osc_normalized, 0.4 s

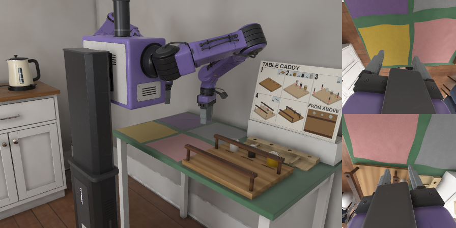R 407 -138 143, 0 0 -100, 96 29 0, 50. L 392 149 186, 0 0 -100, -29 -96 0, 80. Base. Camera -597 -980 567, 65 70 -29, 74 -68 1

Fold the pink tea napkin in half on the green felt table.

[-0.153, -0.013, -0.078, 0.002, -0.002, -0.090, -0.06, -0.134, -0.108, -0.121, 0.004, 0.001, -0.373, -0.55, 0.000, 0.000, 0.000]
